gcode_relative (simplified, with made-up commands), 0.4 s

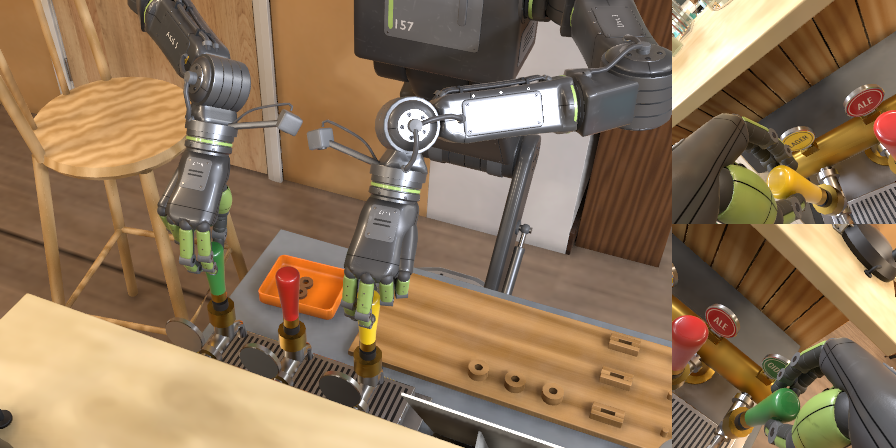R 627 -110 249, 0 0 -100, 99 11 0, 21, tips 14 30 124, 23 66 125, 5 65 125, -9 41 58, -21 40 52. L 626 110 250, -1 0 -100, -99 -11 1, 21, tips 17 -30 124, 24 -65 125, 6 -67 125, -10 -41 59, -21 -41 54. Base. Camera 1284 384 985, -69 -33 -65, -42 91 -2

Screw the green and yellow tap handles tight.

T1 G91 G1 X0.3 Y0.9 Z0.0 A0.1 B0.0 C-37.4 S6.6
T1 M100 (ring) -1.0 0.8 -0.4
T2 G91 G1 X0.4 Y0.6 Z-0.4 A-0.3 B-0.5 C-37.0 S6.3
T2 M100 (thumb) -1.4 -0.9 0.0
T2 M100 (ring) -0.9 -1.7 -2.0
T2 M100 (little) -0.3 -0.9 -2.4
